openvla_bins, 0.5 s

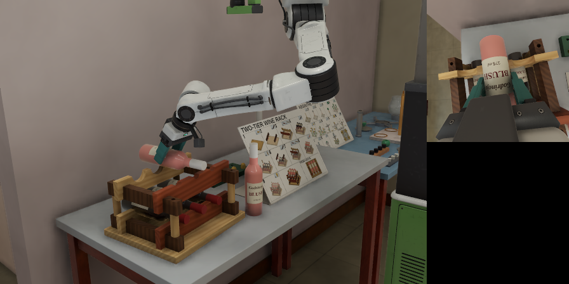R -140 41 1314, -41 73 54, 61 -23 76, 57. Base. Camera 619, -3 -96 -27

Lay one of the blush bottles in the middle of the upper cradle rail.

126 133 126 128 126 128 128 128 128 128
